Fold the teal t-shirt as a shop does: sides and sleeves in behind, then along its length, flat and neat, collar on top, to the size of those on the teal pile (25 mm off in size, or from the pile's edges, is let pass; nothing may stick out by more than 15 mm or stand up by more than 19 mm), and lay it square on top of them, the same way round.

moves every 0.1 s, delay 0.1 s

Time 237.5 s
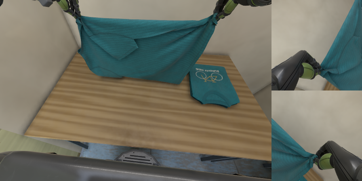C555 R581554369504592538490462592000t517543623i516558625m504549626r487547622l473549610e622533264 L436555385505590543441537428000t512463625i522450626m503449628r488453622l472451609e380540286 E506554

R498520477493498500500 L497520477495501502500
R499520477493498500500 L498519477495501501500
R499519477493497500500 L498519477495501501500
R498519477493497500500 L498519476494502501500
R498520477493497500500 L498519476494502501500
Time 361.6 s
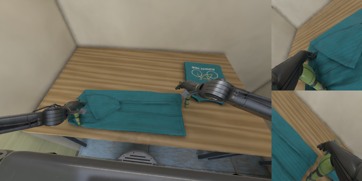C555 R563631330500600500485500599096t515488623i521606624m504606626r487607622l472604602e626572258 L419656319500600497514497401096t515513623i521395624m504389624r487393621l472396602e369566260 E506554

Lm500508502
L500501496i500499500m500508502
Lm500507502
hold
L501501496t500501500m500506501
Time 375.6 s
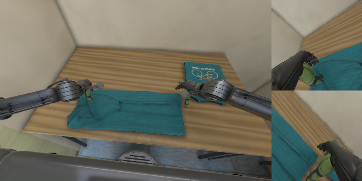C555 R563631330500600500485500599096t515488623i521606624m504606626r487607622l472604602e626572257 L442628337499600504526504404046t515483624i521423625m504423625r487422622l472419609e379578279 E506554

L528486519498492499500e530514537
L525489517498492499500e529509533
L521490513499494500500
L516492509499496500500
L511495505500497500500
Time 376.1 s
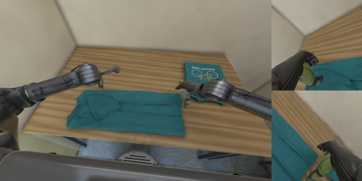C555 R563631330500600500485500599096t515488623i521606624m504606626r487607622l472604602e626572257 L454622345500600500538501408047t515484624i521423625m504423625r487422622l472419609e393584294 E506554

L505497502500498500500
hold
hold
hold
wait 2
B497496505
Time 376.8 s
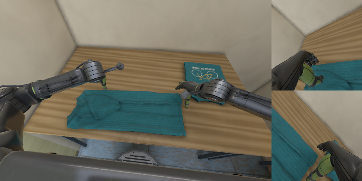C555 R563631330500600500485500599096t515488623i521606624m504606626r487607622l472604602e626572257 L456622346500600500540500408047t515484624i521423625m504423625r487422622l472419609e395584295 E506554

B492488515
B486478526
B481470535
B477463543
B473456551
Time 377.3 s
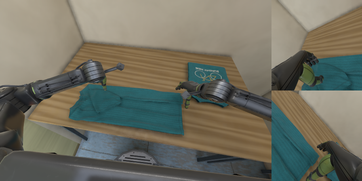C555 R563631329500600500485500599096t515488623i521606624m504606626r487607622l472604602e627572256 L456622345500600500540500408047t515484624i521423625m504422625r487422622l472419609e396584295 E506554

B470450557
B468447562
B467444566
B466442568
B466442567
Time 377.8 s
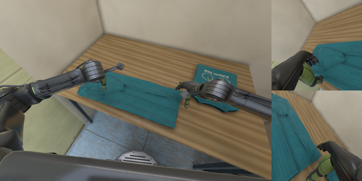C555 R563631330500600500485500599096t515488623i521606624m504606626r487607622l472604602e626572257 L456622346500600500540500408047t515484624i521423625m504422625r487422622l472419609e396584295 E506554

B467444564
B468447562
B471453556
B474458549
B478465541
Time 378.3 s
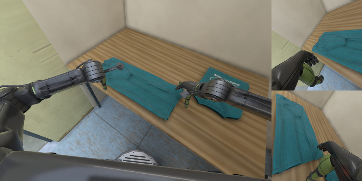C555 R563631330500600500485500599096t515488623i521606624m504606626r487607622l472604602e625573258 L455622347499600501540501408047t515484624i521423625m504422625r487422622l472419609e394584296 E506554

B483472533
B488480523
B493489513
hold
hold
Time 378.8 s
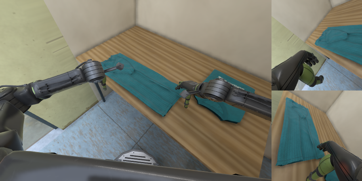C555 R562631330500600500485500599096t515488623i521606624m504606626r487607622l472604602e624573258 L455622347499600501540501408047t515484624i521423625m504422625r487422622l472419609e394584296 E506554

hold
hold
hold
R501498499500499500500t500504501i500496501m500496500r500495500l500497502 L503498497
R501498501t500511501i500488501m500488500r500488500l500491505 L505499497
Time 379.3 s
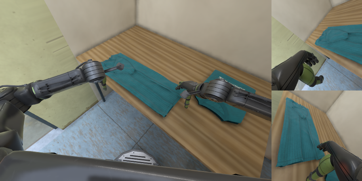C555 R563631330500600500485500599096t515489623i521604625m504605626r487605622l472604603e626572257 L456622346500600500540501408047t515484624i521423625m504422625r487422622l472419609e395584295 E506554

R501498503500498500500t500514501i500486501r500488500 L508499497500499500500
R501497504500496500500t500513500i500489500m500489500r500488500l500491504 L511499496
R502496505501495500500t500511500i500489500m500488500r500488500l501490503 L515498495500499500500
R503496506501495500500t500512500i500489500m500488500r500488500l501490502 L518498494
R503496507500494500500t500506500i500490500m500489500r500494500l500493501 L521498492500499500500
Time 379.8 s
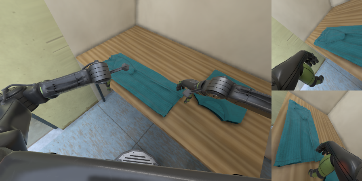C555 R564630332500600500479500598063t515508624i521585626m504587626r487586622l473589609e626571257 L462622344500600500541500409047t515484624i521423625m504422625r487422622l472419609e400586298 E506554

R503496507500493500500t500504500i500495500m500495500r500495500l500495500 L524498491500498500500
R504496508500493500500t500503500m500496500r500496500l500496500 L526498491500498500500
R504496509500493500500t500503500r500497500 L526498491500498500500e525499515
R503495509500492500500t500507499i500495499m500497499 L527497491e523488519
R503494509500492500500t499500500i500499500m500499500 L527497491500499500500e523480521
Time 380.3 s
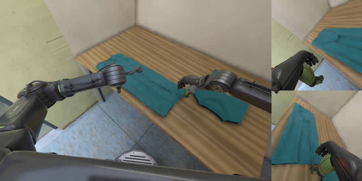C555 R566628338500600500464500593046t515516624i521577625m504577625r487578622l473581609e626569259 L477621339500600500544500410047t515484624i521423625m504422625r487422622l472419609e414587307 E506554

R504495509500492500500t500499500 L526498491501498500500e523478520
R504495509501492500500t500498500m500501500 L525498491e525478518
R503495509501493500500 L526498491500498500500e526481516
R503495509500493500500 L526497491e528482514
R503495509500492500500 L526497491500499500500e529483512
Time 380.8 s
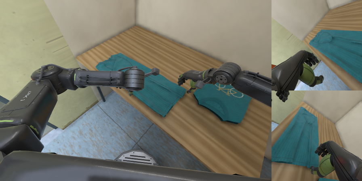C555 R569626343500600500451500587047t515516624i521577626m504578625r487578622l473581609e625568261 L492621335499600501547501412047t515484624i521423625m504422625r487422622l472419609e429576316 E506554

R503494509500492500500 L526498491500498499500e529483510
R503494509500492500500 L526498491e530483508
R503495509501492500500 L526497491500499500500e531480507
R503495509501493499500 L526498491500499500500e533480505
R503494509500493499500 L526498491500498500500e533480503
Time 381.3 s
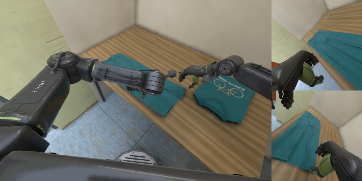C555 R571624348500600500439500579047t515516624i521577626m504578625r487578622l473581609e623568265 L507620330499600501550501413047t515484624i521423625m504422625r487422622l472419609e445566320 E506554

R503494510500492500500 L526498491e532482501
R504495510500492500500 L526497491500498499500e531491498
R503495509500492500500 L525497490500498499500e529499496
R503495509501492500500 L526497490500498500500e528501495
R503495508500493500500 L525498491
